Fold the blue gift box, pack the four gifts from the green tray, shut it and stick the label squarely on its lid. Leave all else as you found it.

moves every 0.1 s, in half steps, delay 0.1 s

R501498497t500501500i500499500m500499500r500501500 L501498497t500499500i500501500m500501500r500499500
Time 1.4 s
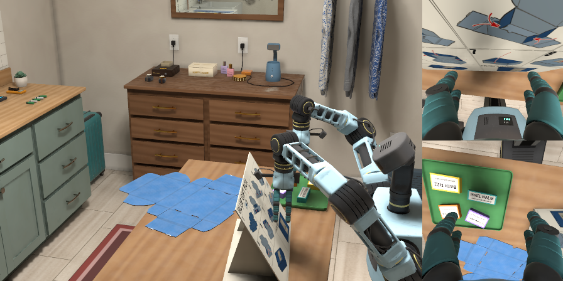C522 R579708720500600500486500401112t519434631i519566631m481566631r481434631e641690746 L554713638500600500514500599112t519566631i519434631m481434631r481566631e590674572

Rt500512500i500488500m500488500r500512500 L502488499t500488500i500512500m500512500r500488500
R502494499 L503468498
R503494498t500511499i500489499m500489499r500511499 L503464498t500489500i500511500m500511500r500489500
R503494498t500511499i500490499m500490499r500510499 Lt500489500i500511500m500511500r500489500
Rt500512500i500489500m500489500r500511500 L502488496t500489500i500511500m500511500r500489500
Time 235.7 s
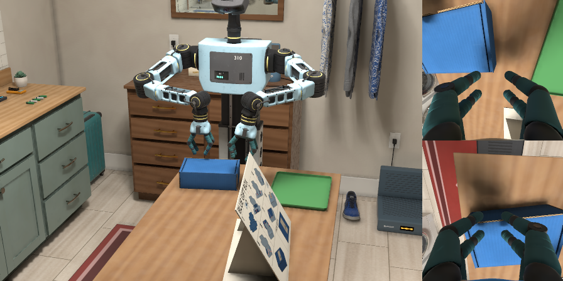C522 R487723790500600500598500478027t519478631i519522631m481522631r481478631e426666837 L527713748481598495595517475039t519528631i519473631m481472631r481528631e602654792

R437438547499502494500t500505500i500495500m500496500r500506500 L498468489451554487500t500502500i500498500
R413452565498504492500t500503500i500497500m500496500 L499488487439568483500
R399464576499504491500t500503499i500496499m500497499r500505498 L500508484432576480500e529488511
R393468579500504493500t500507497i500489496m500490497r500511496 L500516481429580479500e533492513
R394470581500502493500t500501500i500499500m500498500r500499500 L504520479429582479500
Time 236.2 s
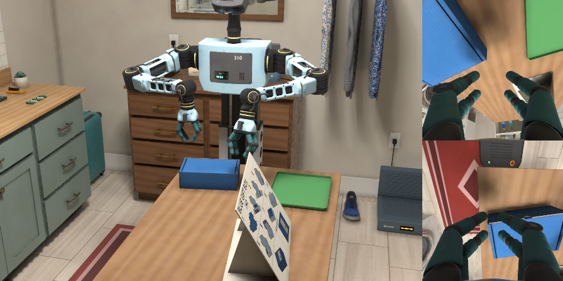C522 R472713800505600498597495476015t519484631i519515631m481517630r481485631e414662848 L527710745483593467578492437043t519530631i519471631m481471631r481529631e606652793

R394470581500502493500t500498501i500502501r500497501 L504522479428582480500
R394472581500504493500i500505502m500503502 L507522480428582480500
R393472582499504491500 L505522481428582480500
R393472582499504491500 L507522480428582480500
R400472578500502493500 L506522478428582480500
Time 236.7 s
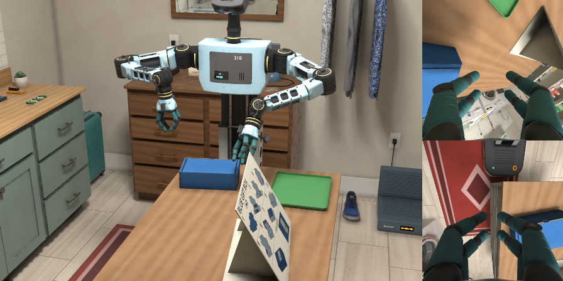C522 R448705818511599496596488474015t519484631i519516631m481516631r481485631e399653883 L527713738463568437523441423043t519530631i519471631m481471631r481529631e616655798

R429480556500502496500 L507522477427582483500
L508522474427582483500
L510524473429582482500
R498502501 L510526473431578481500
L511522484451554485500
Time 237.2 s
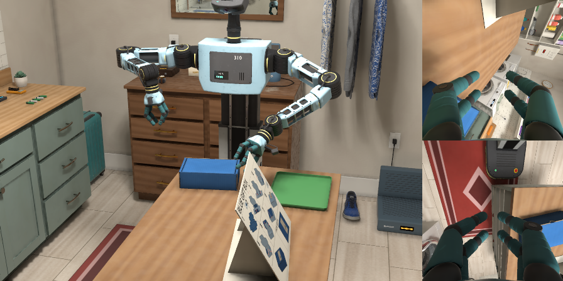C522 R439703825513599495595486473016t519484631i519516631m481516631r481485631e399648896 L526716733432542439477410463043t519530631i519471631m481471631r481529631e622662804

hold
L507506500490510499500
hold
hold
hold
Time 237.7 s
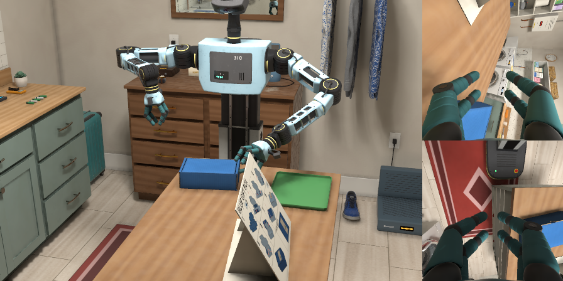C522 R439703825513599496595486473016t519484631i519516631m481516631r481485631e399648896 L527717732426537444470407478043t519530631i519471631m481471631r481529631e623668807

hold
hold
hold
R502500503 L503502501
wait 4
B499503499
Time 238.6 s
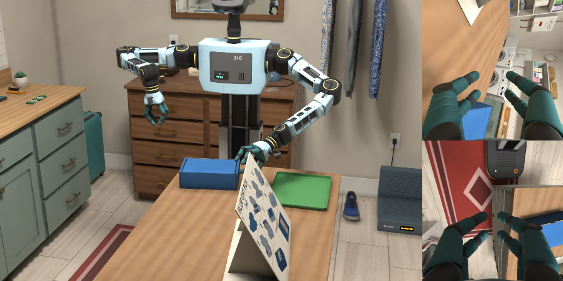C522 R439703825513599496595486473016t519484631i519516631m481516631r481485631e399648896 L527718732426537444471407478043t519530631i519471631m481471631r481529631e623668807

B498507497
B497513495
R505500501 L505502501500500500500 B497519493
B495524491
B494529488
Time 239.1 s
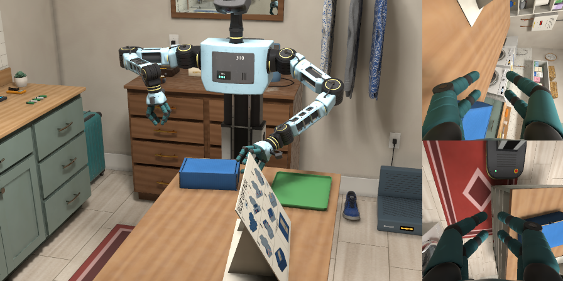C522 R443703826513599495595486472016t519484631i519516631m481516631r481485631e404648897 L530717732425537445470407478043t519530631i519471631m481471631r481529631e627668805

L504504502 B493535486
B492540484
B491544483
B490548481
B490553480
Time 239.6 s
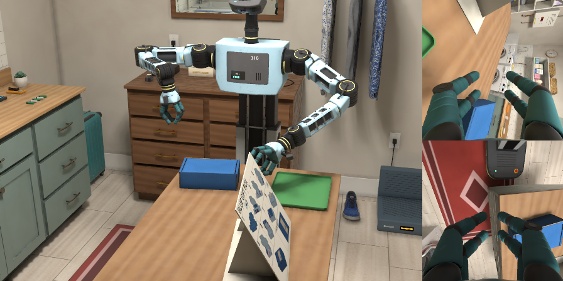C522 R461703829513599495593486467016t519484631i519516631m481516631r481485631e428648903 L542718730422537449469407480043t519530631i519471631m481471631r481529631e645668797

B489557478
B489561477
B488564475
B488567472
B487569472
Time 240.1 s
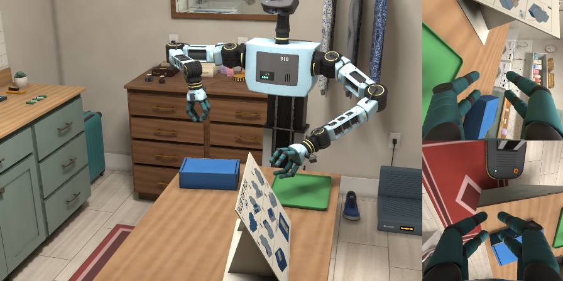C522 R489701830511599494591488460016t519484631i519516631m481516631r481485631e455648908 L563718726418536455469407482043t519530631i519471631m481471631r481529631e662667786

B487570472
B486572472
B485573472
L502496499 B485575472
B486576471
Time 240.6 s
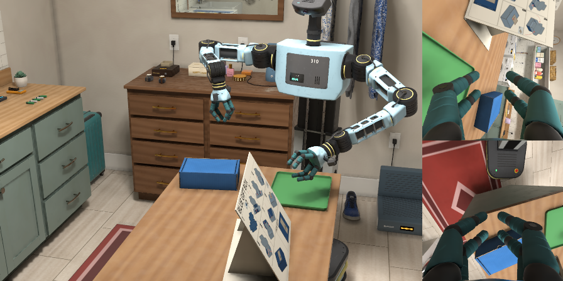C522 R519702832511599492585486450016t519484631i519516631m481516631r481485631e503646915 L582718720414537464466407486043t519530631i519471631m481471631r481529631e692665764

B486576471
B486574471
B486573471
B488572471
L517502490 B488571472
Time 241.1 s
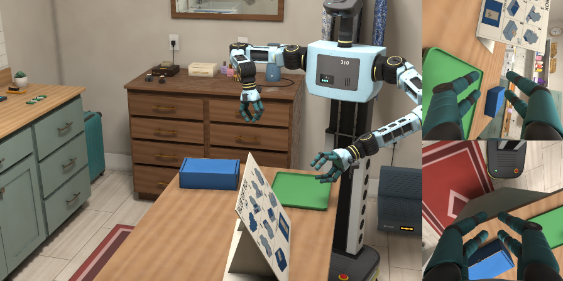C522 R549704829512599491580485441016t519484631i519516631m481516631r481485631e542648909 L599718711411538473463408490043t519530631i519471631m481471631r481529631e718666744

L524494502 B487569474
B486566475
B487563476
B488559477
B489555478
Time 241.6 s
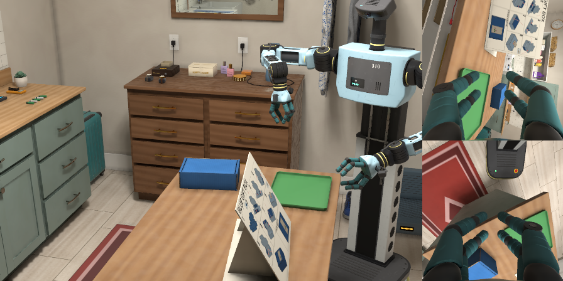C522 R581703823510599490574486434016t519484631i519516631m481516631r481485631e578648904 L620718701409537481464407493043t519530631i519471631m481471631r481529631e740667724

B490552479
B491548481
R503498505500500500500 B492543483
B492538485
B493533487
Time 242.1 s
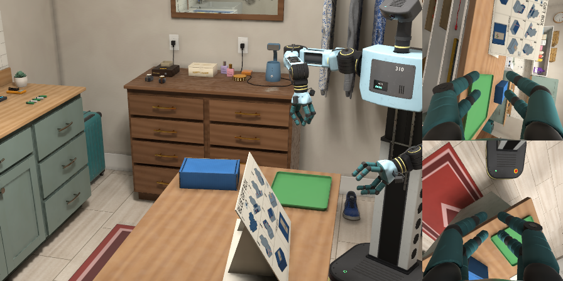C522 R600703817509599490570486430016t519484631i519516631m481516631r481485631e599648900 L631718693408537487463407495043t519530631i519471631m481471631r481529631e750667711

B494528489
B496523491
B496518493
B497512496
hold
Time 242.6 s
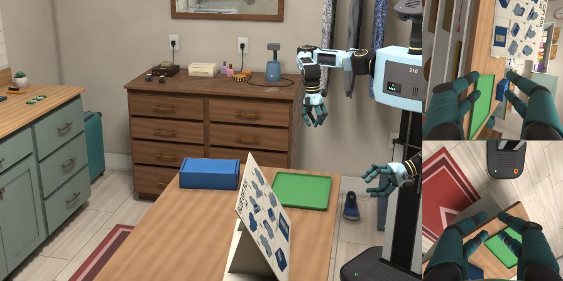C522 R611703813509599490567486427016t519484631i519516631m481516631r481485631e614648896 L637718688408537491463407496043t519530631i519471631m481471631r481529631e758667701

B501503499
B504504498
B509508497
B513512496
B517516494
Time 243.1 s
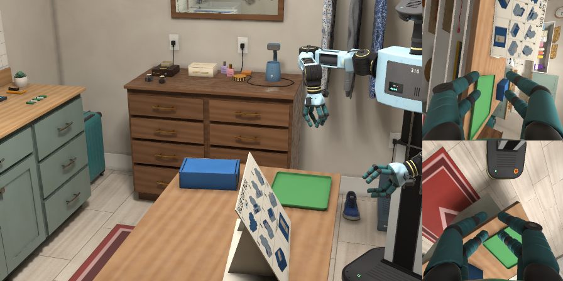C522 R611703812509599489566486427016t519484631i519516631m481516631r481485631e615648892 L637718686408537491463407497043t519530631i519471631m481471631r481529631e757667697

B521520493
B526524492
B530528490
B533531489
B536534488
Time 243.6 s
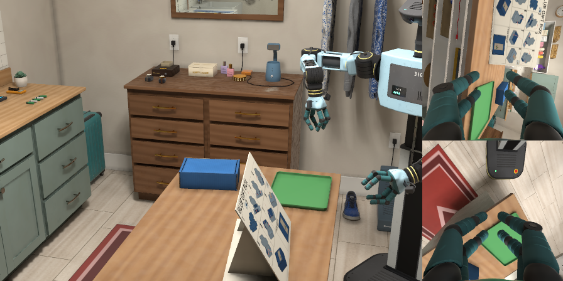C522 R610703797509599489564486425016t519484631i519516631m481516631r481485631e616648877 L631718671407537494463407498043t519530631i519471631m481471631r481529631e752667677

B540537487
B543540485
B546543485
B549546484
B551548483
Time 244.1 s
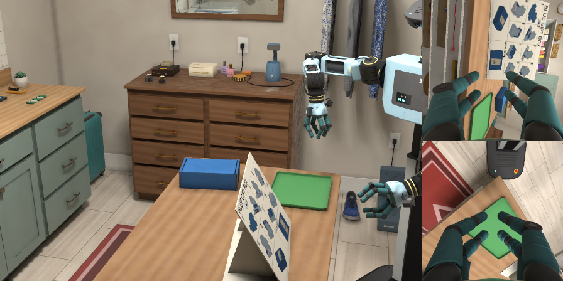C522 R607703776508599489561486422016t519484631i519516631m481516631r481485631e616648857 L623718649407537498463407499043t519530631i519471631m481471631r481529631e744667652

B553549482
B554550482
B556552482
B557553481
B558553481
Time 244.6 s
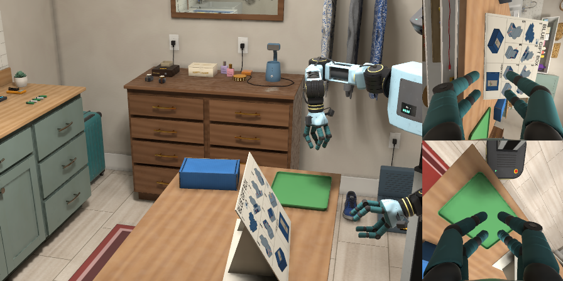C522 R600703746508599488556486418016t519484631i519516631m481516631r481485631e615648827 L609718618407537504463407502043t519530631i519471631m481471631r481529631e730667614

B558553481
B558553481
B557553481
B556552481
B555552482
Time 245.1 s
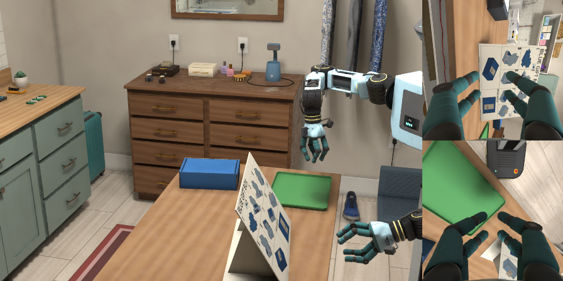C522 R592703714507599488550486415016t519484631i519516631m481516631r481485631e612648794 L591718586408537511463407504043t519530631i519471631m481471631r481529631e712667574

B554550482
B552549483
B550546483
B548545484
B546542485
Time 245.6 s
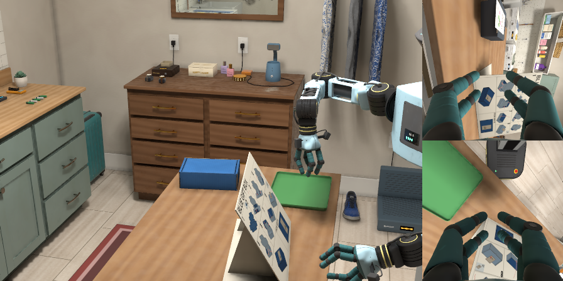C522 R581703683506599488544486411016t519484631i519516631m481516631r481485631e606648759 L571718555409537517463407507043t519530631i519471631m481471631r481529631e689667532

B542539486
B539536487
B535533488
B532530489
B528526491
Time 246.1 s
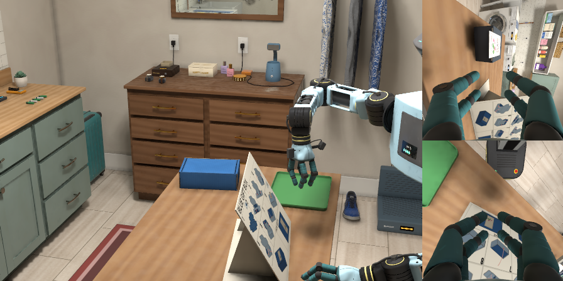C522 R572703662505599487540486409016t519484631i519516631m481516631r481485631e601648738 L556718535410537521464407508043t519530631i519471631m481471631r481529631e674667507

B524523492
B520519494
B516515495
B511511496
B507507497
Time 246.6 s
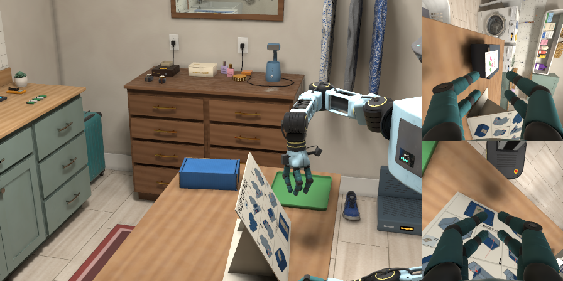C522 R567703651505599487538486408016t519484631i519516631m481516631r481485631e598648727 L548718524410537523464407509043t519530631i519471631m481471631r481529631e666667495

hold
hold
hold
hold
hold
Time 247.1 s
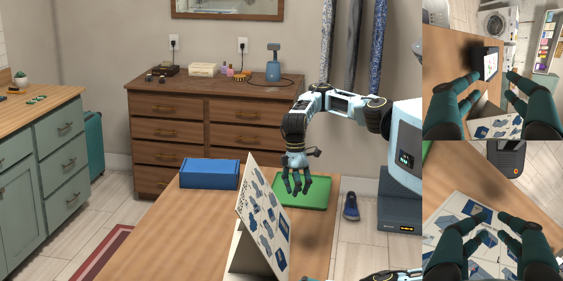C522 R566703650505599487537486408016t519484631i519516631m481516631r481485631e598648726 L547718524410537524464407510043t519530631i519471631m481471631r481529631e665667494

L496504500501500502500t500499500i500501500m500501500r500499500
L474522511503504512500t500495500i500505500m500505500r500496500
L447546520506506522500
L433568521507504528500t500495500i500505500m500505500r500495500
L434574514509498527500t500495500i500505500m500505500r500496500
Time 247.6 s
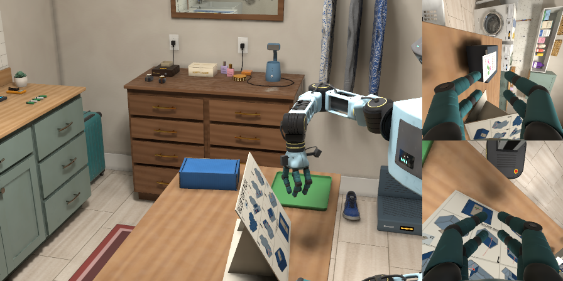C522 R566703650505599487537486408016t519484631i519516631m481516631r481485631e598648726 L543720526409532527469405509036t519526631i519474631m481474631r481527631e663675498

L446562511508494521500t500495500i500505500m500505500r500496500
L455540510506494515500t500495500i500505500m500505500r500496500
L467520510t500495500i500505500m500505500r500496500
L477508509500498504500t500495500i500505500m500505500r500496500
L487500505t500495500i500505500m500505500r500496500
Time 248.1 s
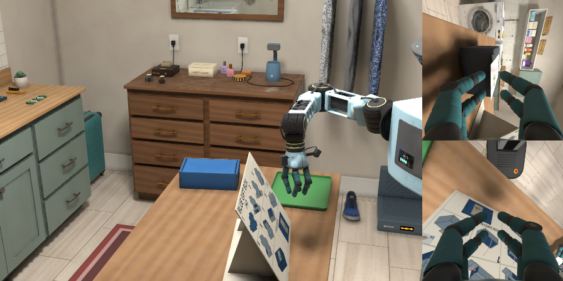C522 R566703650505599487537486408016t519484631i519516631m481516631r481485631e598648726 L530731528405518527483402504020t519518631i519482631m481482631r481520631e654698519

Lt500495500i500505500m500505500r500496500
L498498501t500495500i500505500m500505500r500496500
L498498501t500495500i500505500m500505500r500496500
Lt500495500i500505500m500505500r500496500
Lt500495500i500505500m500505500r500496500
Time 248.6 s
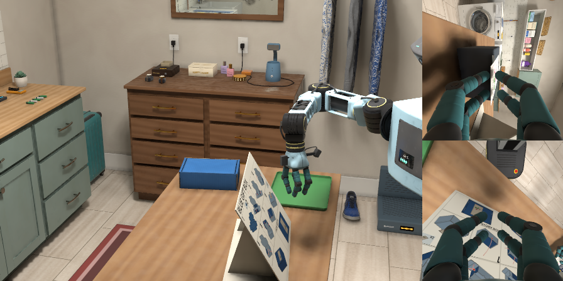C522 R566703650505599487537486408016t519484631i519516631m481516631r481485631e598648726 L528731529405517527483401505006t519511631i519488631m481488631r481515631e653698520

Lt500495500i500505500m500505500r500496500
Li500505500m500505500r500496500
Lt499499499r500496500
Li500501499r500496500
Lt500491496i500510495m500509495r500492496
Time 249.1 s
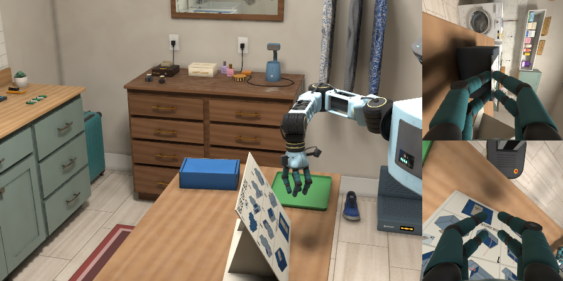C522 R566703650505599487537486408016t519484631i519516631m481516631r481485631e598648726 L528731529405517527483401505000t519507632i519493632m481494631r481510631e653698520

Lt500479488i500528482m500527482r500475484
L503494501t500469479i500541466m500540465r500462469
L504488500t500467475i500543460m500542460r500461465
L504478500t500468476r500462466
L504470500i500542461
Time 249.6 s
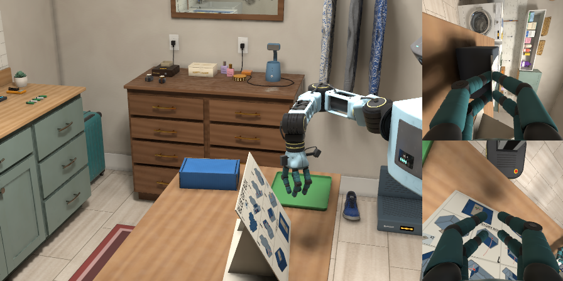C522 R566703650505599487537486408016t519484631i519516631m481516631r481485631e598648726 L528731529405517526483402505000t519505630i519495630m481496630r481506629e653697520

L506458499500500496500t500469477r500462467
L506450499498502492500
L509442499496502486500
L514442496495502484500
L515458494496500486500
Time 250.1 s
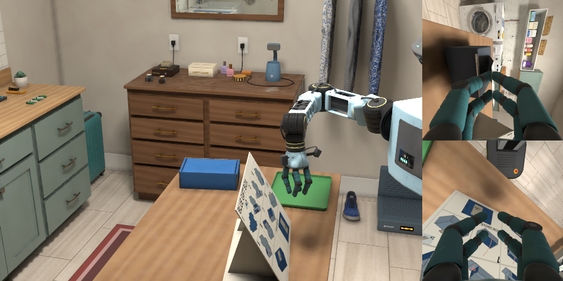C522 R566703650505599487537486408016t519484631i519516631m481516631r481485631e598648726 L528722529406521527480402506000t519504630i519495630m481496630r481506629e654690511

hold
hold
hold
hold
hold
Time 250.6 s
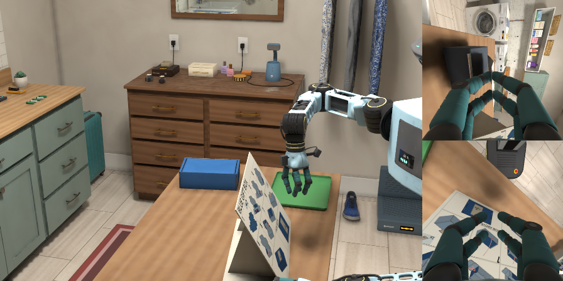C522 R566703650505599487537486408016t519484631i519516631m481516631r481485631e598648726 L530717528407527526474404508000t519504630i519495630m481496630r481506629e653679503

hold
L503496501
L503494501
hold
hold
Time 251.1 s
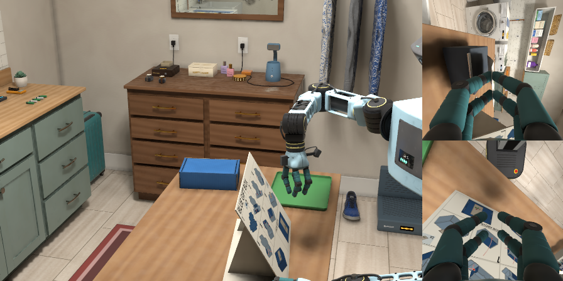C522 R566703650505599487537486408016t519484631i519516631m481516631r481485631e598648726 L530717528407527526474404508000t519504630i519495630m481496630r481506629e653678503

hold
L547472489499500498500
L589446485498496497500
L617440517498482497500e575406437
L619454567499464498500e551432461
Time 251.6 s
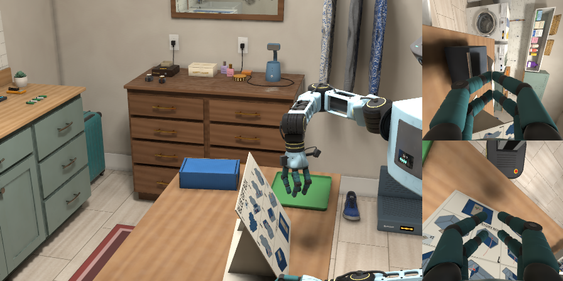C522 R566703650505599487537486408016t519484631i519516631m481516631r481485631e598648726 L538712527407528525473404508000t519504630i519495630m481496630r481506629e661669495

L612474611499450498500
L607484630498442497500
L605488638497440495500
L605486638495440496500
L605486638495438496500
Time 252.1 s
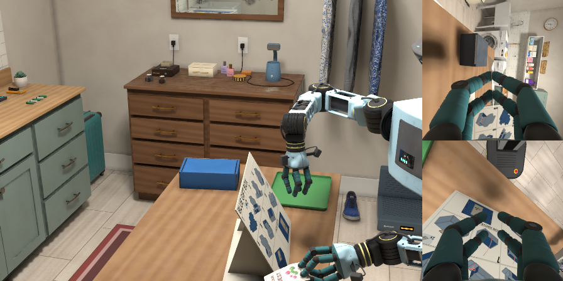C522 R566703650505599487537486408016t519484631i519516631m481516631r481485631e597648726 L558707546405529494470404500000t519504630i519495630m481497630r481506629e661669495

L601484631496440498500
L575488595497456499500
L545492552499474498500
Lt500469478i500542460m500541460
L507498500500496500500
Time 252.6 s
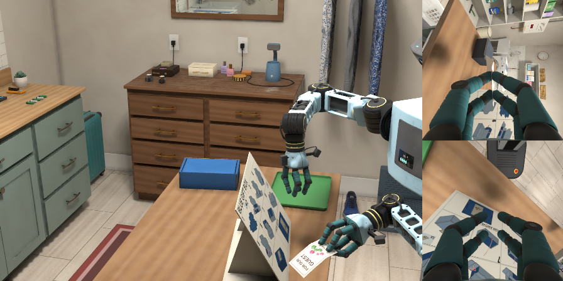C522 R566703651505599487537486408016t519484631i519516631m481516631r481485631e597648726 L575704568413531461470405492000t519504630i519495630m481497630r481506629e642687516

hold
hold
B499499500
B496497501
B492493503
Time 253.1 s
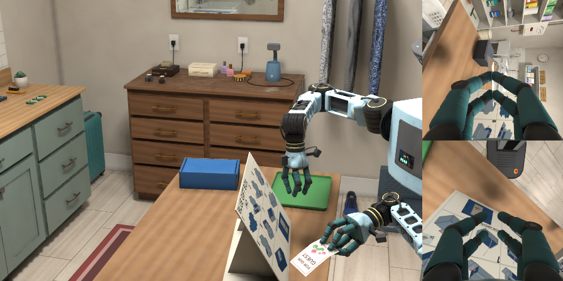C522 R566703650505599487537486408016t519484631i519516631m481516631r481485631e597648726 L576704568414531460470405492000t519504630i519495631m481497630r481506629e642687516

B488488504
L505498504 B483484505
Le495494499 B479480507
B475476508
B471472509
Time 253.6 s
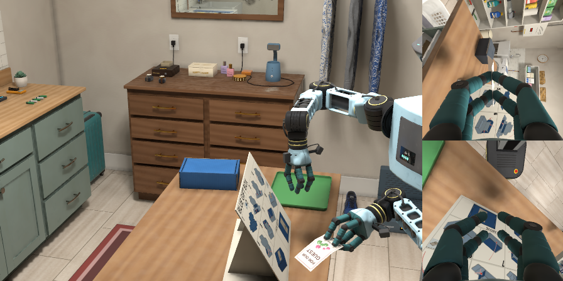C522 R570703658505599487539486409016t519484631i519516631m481516631r481485631e601648737 L581704576414531459470405491000t519504630i519495631m481497630r481506629e649686527

B467469511
B463465512
B460462513
B457459514
B455456515
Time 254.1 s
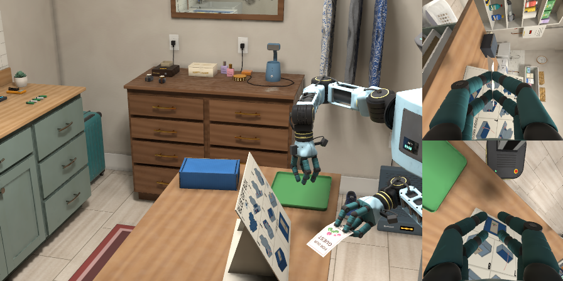C522 R579703677506599487543486411016t519484631i519516631m481516631r481485631e606648757 L593704596416531455470405490000t519504630i519495631m481497630r481506629e664686551

B452454515
Lt501470478i499542459m499541459r499462467 B450452516
B448450517
B446448518
B445447518
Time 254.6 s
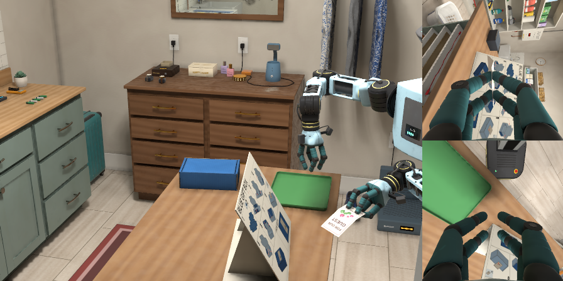C522 R589703704506599488548486413016t519484631i519516631m481516631r481485631e612648786 L608704624419531450471405488000t519504630i519495630m481497630r481506629e682686583

B444446518
B444446518
B443446518
B444446518
B444446518
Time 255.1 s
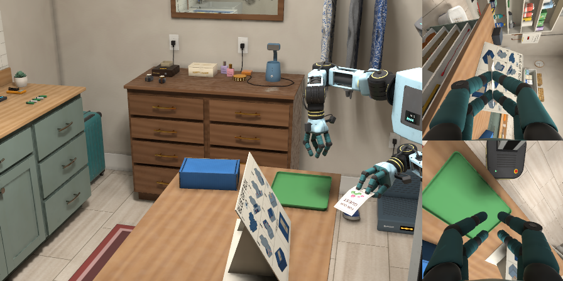C522 R599703733507599488553486416016t519484631i519516631m481516631r481485631e616648812 L622704653422531446472405487000t519504630i519495630m481497630r481506629e696686613

B445446518
B446448518
B447449517
B449451516
B451453516
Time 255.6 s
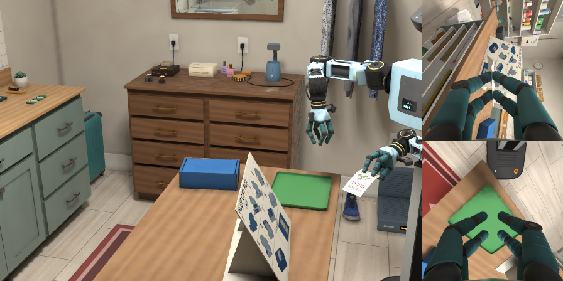C522 R607703767508599489558486420016t519484631i519516631m481516631r481485631e620648850 L636704689426531440473405485000t519504630i519495630m481497630r481506629e714686658

B454456515
B456458514
B459461513
B462464512
B466468511
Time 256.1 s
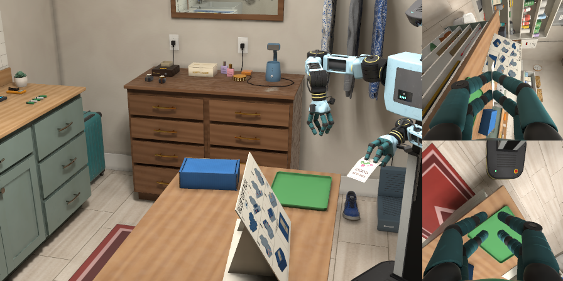C522 R612703790509599489562486423016t519484631i519516631m481516631r481485631e620648871 L645704714429531437474405483000t519504630i519495630m481497630r481506629e723686683

B470471510
B474475509
B477478507
B481483506
B486487505
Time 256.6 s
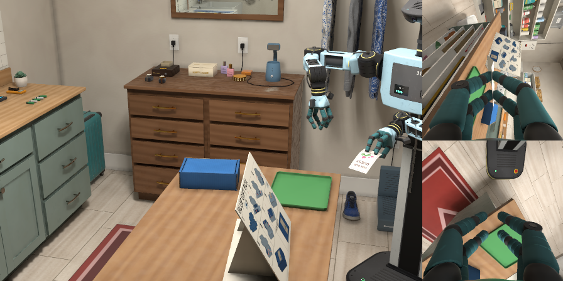C522 R615703808509599489565486425016t519484631i519516631m481516631r481485631e620648890 L650704733431531434474405482000t519504630i519495630m481497630r481506629e730686706

Lt500470479m499541458r499462468 B491491503
B495495502
B498497501
B501496502
B502491503
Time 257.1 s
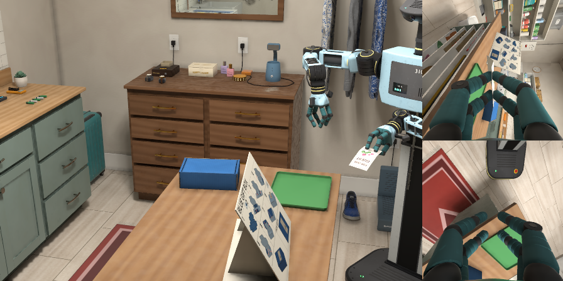C522 R615703812509599489566486426016t519484631i519516631m481516631r481485631e619648893 L651704737432531434474405482000t519504630i519495630m481497630r481506629e731686710

B503486505
B504481507
B505476509
B506471511
B507466513
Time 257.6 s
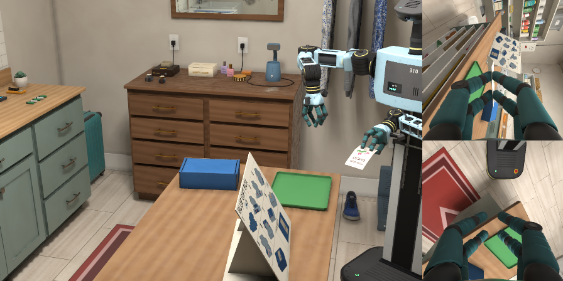C522 R608703815509599490567486427016t519484631i519516631m481516631r481485631e609648897 L646704741433531432475405481000t519504630i519495630m481497630r481506629e725686716

B508462514
B509459516
B510455517
B511451519
B512447520
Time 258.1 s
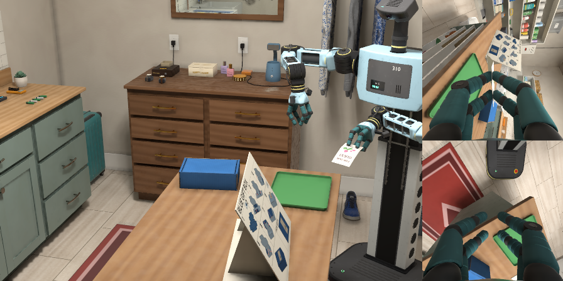C522 R591703820510599490571486431016t519484631i519516631m481516631r481485631e586648903 L633704749437531429476405480000t519504630i519495630m481497630r481506629e712686730

B513444522
B513441522
B513439523
B514437524
B515435525
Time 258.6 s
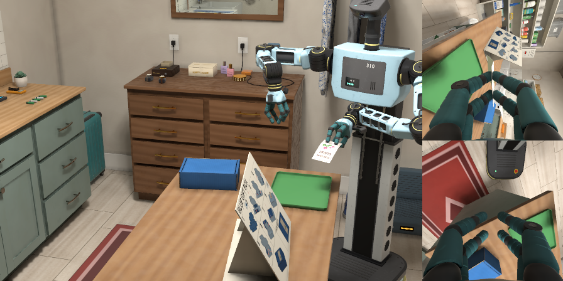C522 R566703827511599491576486437016t519484631i519516631m481516631r481485631e554648909 L613704759443531424477405478000t519504630i519495630m481497630r481506629e694686746

B515433526
B515432526
B516431526
B516431526
B516428525
